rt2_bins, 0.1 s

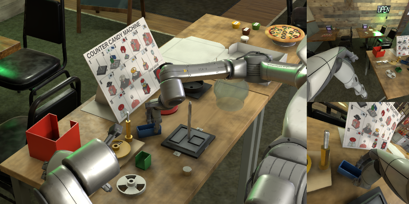R 680 -218 32, 5 7 -100, 77 -64 -1, 29, tips 15 27 134, 25 72 135, 7 73 135, -11 73 131. L 443 449 392, 8 -54 -84, -99 -14 0, 104, tips 9 10 133, 25 -112 135, 6 -113 135, -11 -113 131. Base. Camera -109 1046 1092, 45 -71 -54, -85 -53 0

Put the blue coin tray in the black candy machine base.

0 128 128 131 128 128 128 220 128 128 128 128 128 128 128 128 128 128 128 128 128 128 128 128 128 128 0 128 128 128 128 128 128 128 128 128 128 128 128 128 128 128
